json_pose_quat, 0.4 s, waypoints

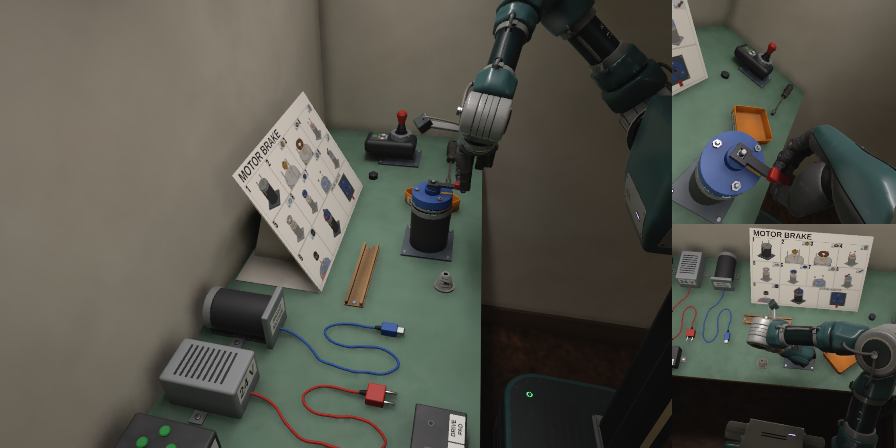R 403 -42 171, -1 -2 -100, 3 -100 2, 11, tips 15 34 124, 24 60 125, 6 60 126, -10 43 56, -22 42 51. Base. Camera 422 813 682, 24 -77 -59, -96 -26 -4
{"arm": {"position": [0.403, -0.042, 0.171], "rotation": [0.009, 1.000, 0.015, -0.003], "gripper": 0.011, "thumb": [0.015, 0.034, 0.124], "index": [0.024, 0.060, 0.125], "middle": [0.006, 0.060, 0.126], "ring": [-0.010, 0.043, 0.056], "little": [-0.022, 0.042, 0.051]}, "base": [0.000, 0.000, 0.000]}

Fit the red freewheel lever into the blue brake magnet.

{"arm": {"position": [0.403, -0.044, 0.170], "rotation": [0.009, 1.000, 0.015, -0.004], "gripper": 0.000, "thumb": [0.015, 0.054, 0.117], "index": [0.022, 0.050, 0.121], "middle": [0.006, 0.049, 0.120], "ring": [-0.010, 0.042, 0.056]}}
